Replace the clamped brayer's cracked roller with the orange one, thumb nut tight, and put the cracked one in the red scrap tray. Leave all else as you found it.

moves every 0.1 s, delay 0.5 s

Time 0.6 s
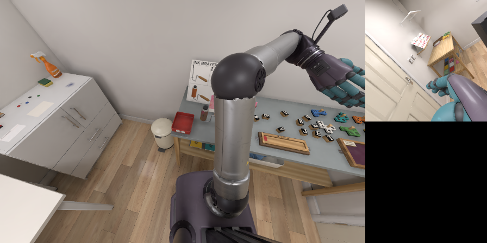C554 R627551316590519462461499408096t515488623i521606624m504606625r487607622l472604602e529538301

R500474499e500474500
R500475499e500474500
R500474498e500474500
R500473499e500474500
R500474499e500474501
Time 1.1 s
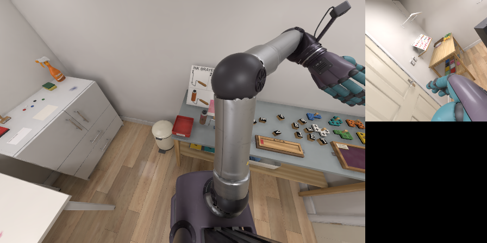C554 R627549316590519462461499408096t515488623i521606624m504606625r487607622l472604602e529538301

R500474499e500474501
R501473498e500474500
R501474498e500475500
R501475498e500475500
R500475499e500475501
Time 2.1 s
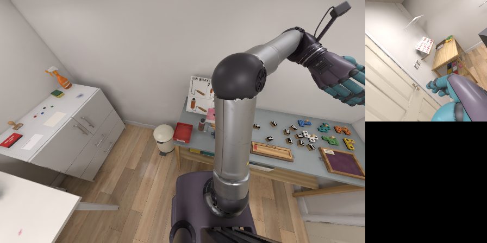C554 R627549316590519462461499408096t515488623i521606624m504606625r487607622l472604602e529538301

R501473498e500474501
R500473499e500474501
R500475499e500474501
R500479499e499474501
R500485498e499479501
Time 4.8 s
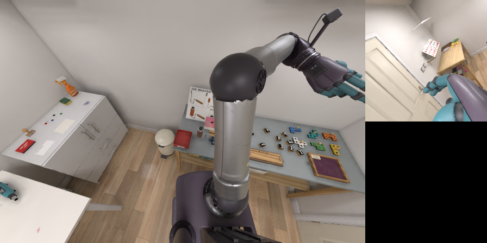C555 R626553317592522467468493406081t515498624i524592626m506596625r490540567l479539560e528536299

R475540516472455529500t500502500i500499500m500497500r500501500l500499500
R475540516473455529500t500508499i500495500m500495499r500500499l500500499
R475541517473455529500t500498500i500501500m500499500r500500501l500500501e540510449
R475541519473455529500t500498500m500501500e518509461
R475540520472455529500e499505474
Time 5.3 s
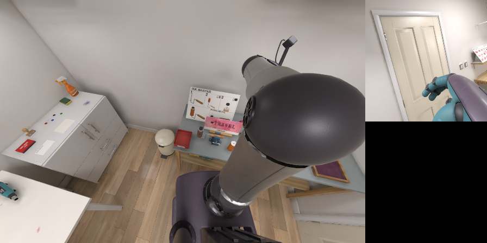C554 R613572325581557511541457419061t515509624i524584625m506586625r490540566l479539559e538526261

R474540521473455529500e492501489
R474540522476464527500e488496511
R473541523483483523500
R472543523489507517500
R471543522495532510500
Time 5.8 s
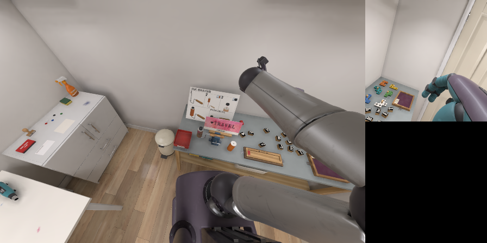C554 R601590333540589521591464478057t515511624i524583625m506583625r490540566l478539560e552528243

R470544521499549504500
R470544519500558501500
R472542518500557500500e459525590
R476537515500550500500e481525573
R479532513500543501500e509520556
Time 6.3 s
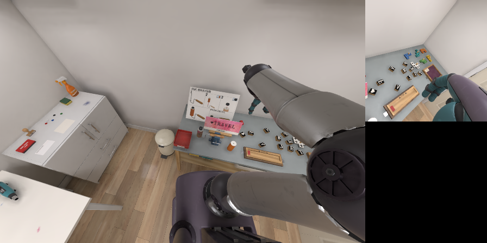C554 R588608342502600501599498511058t515511624i524583625m506584625r490540567l478539560e544526251

R482529511500540501500e534515544
R482528510500539501500e554514537
R483528511500539501500e565516532
R482528512501539501500e572520528
R481529513501542500500e578527525
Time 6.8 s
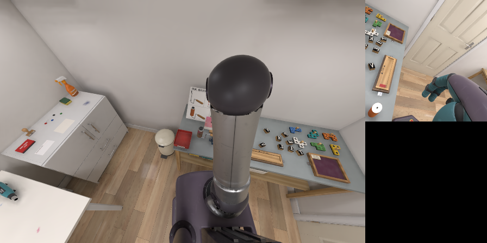C555 R576626349501600500577499437058t515510624i524583625m506584625r490540567l478539560e525532289

R479530513501544500500e581534522
R477533514501549501500e584544518
R474536516501554501500e583551512
R473539518501558501500e578556506
R471541519501560501500e568554499
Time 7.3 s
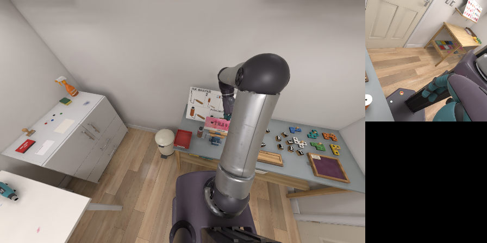C554 R566640355501600499528499404058t515510624i524583625m506584625r490540567l478539560e545540306

R470542519501561500500e556548494
R470542519501561500500e550546489
R470542519502560500500e546545485
R471541518502559500500e541543483
R474535516502552501500e532537485
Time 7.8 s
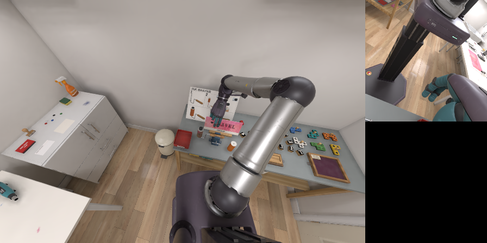C555 R555657362501600499452500412058t515510624i524583625m506584625r490540567l478539560e579559314

R478528514502543501500e522528489
R485518510502529501500e513518493
R492509505502515500500e507508495
Re503503497
hold
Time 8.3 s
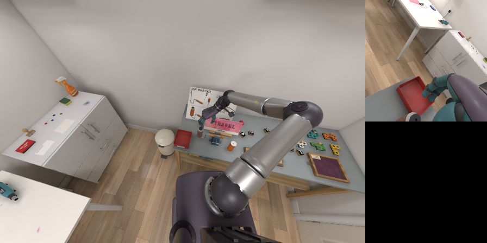C554 R542676370501600498401501483058t515510624i524583625m506584625r490540567l478539560e600579311

hold
hold
hold
hold
R500499498
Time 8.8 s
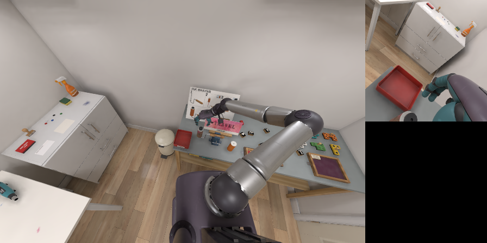C554 R537682373500600499401500516058t515510624i524583625m506584625r490540567l478539560e606587308

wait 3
R498511503t500505500i500495500m500495500e503516504
R497523506e506531506
R497533507t500505500i500495500m500495500e506543509
R498535505t500504500i500495500m500495500e504537507
R499533502t500504500i500495500m500495500
R499529500t500504500i500495500m500495500
R500519499t500504500i500495500m500495500
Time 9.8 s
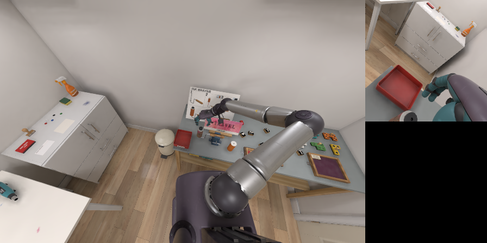C554 R537682374500600500401500516056t515511624i524582625m506583625r490540567l478539560e607588308

Rt500504500i500495500m500495500
R500502499t500504500i500495500m500495500
Rt500504500i500495500m500495500
Rt500504500i500495500m500495500
Rt500504500i500495500m500495500
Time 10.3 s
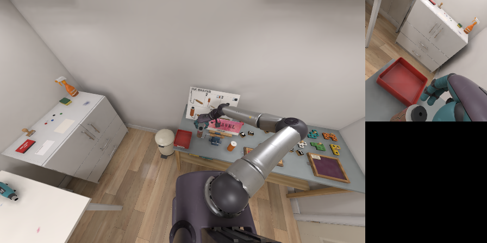C554 R536697376500600499401500516041t515518624i524574625m506574625r490540567l478539560e608603311

Rt500505500i500499500m500495500
Rt500501500i500499500m501500500
Rt500511497i499494498m500496498r500500498l501500499
Rt502521494i498489497m500491496r500500497l501500497
Rt503528490i498485495m499486494
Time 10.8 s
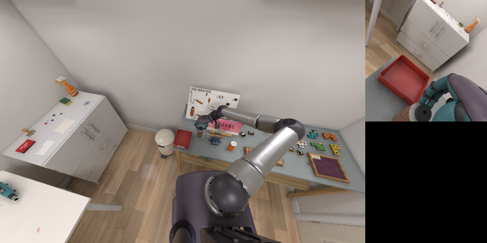C554 R536699376500600500401500516028t515524624i524566625m506567625r490540567l478539560e608605312

Rr500500497l501500497
R499499499500495500500t503527490i498484495m499486494r500500497l501500497
R499499499500489500500r500500497
R499499499500482500500r500500497l500500498
R499499499500476500500r500500497l500500498
R499499499500468500500
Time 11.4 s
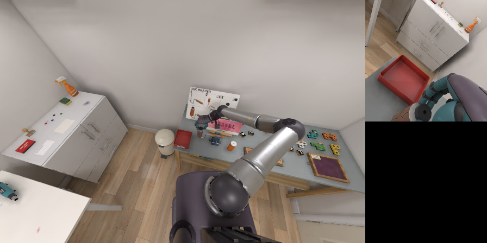C554 R536699376500600500401500516022t515527624i524564625m506564625r490540564l479539557e608605312

R500499498500460499500r500501497l500501498
R500499498500449499500t497526490m501489495
R500499498500440499500
R500499498500435500500t492526491r499501499l500501499
R501499498499433499500
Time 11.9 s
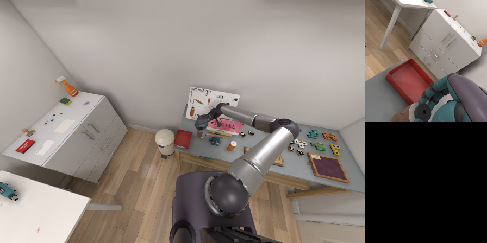C555 R536699376500600500400500493021t519528624i524564625m505562625r490540559l479539554e606608314

R500499499499433499500
R500499499499433499500r500502499l500501499
R499499500500433499500
R499499500500433499500
R499499500500433499500
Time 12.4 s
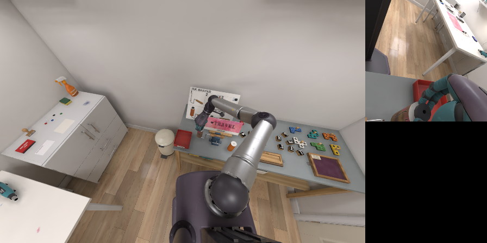C555 R537699376500600501437500422021t518528624i524564626m506563625r490541557l478541552e593613327

R499499500500433499500t502527490i497486495m499487494
R499499499500433499500
R499499499500433499500e495476499
R499499499500433500500
R499499499500433500500
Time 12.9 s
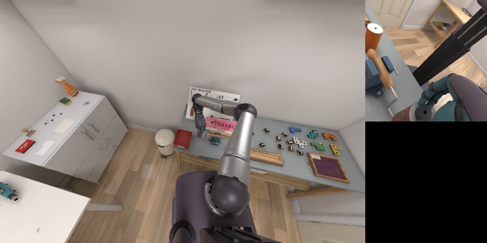C555 R537699376500600500533500406021t514528624i524563625m506564625r490543556l478542551e575610338

R499499499501432500500
R500499499501432500500e518470485
R500499499500433500500
R500499499500434500500
R500498499500434500500e530474474
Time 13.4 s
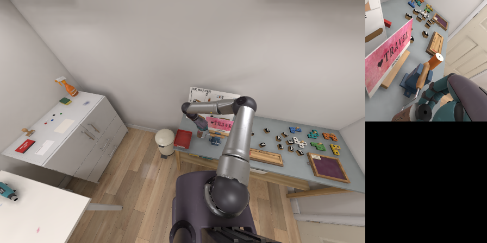C555 R537699376501600500597499478021t514528624i524563625m505564625r490543556l478542551e570600339

R500498499500433500500
R500498499500433500500t504527490e534480469
R500498499500433500500
R500499499500433500500
R500499499500433501500
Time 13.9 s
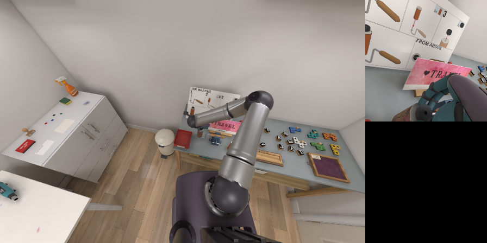C554 R537699376500600501570499571021t514527624i524563625m505564625r490543556l478542551e577587333

R500498499500433501500
R500498499500434501500
R500498499500434501500e506514502
R500498499500434501500
R500498500500433501500
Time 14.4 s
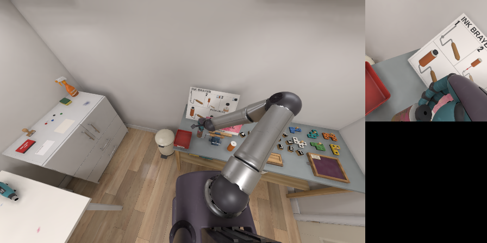C554 R536700376501600500476500597021t515527624i524562625m505563624r490543556l478542551e589578321

R500498500499433500500
R500499500499434500500
R500499500499434500500
R500498500499434500500
R499498500499434499500
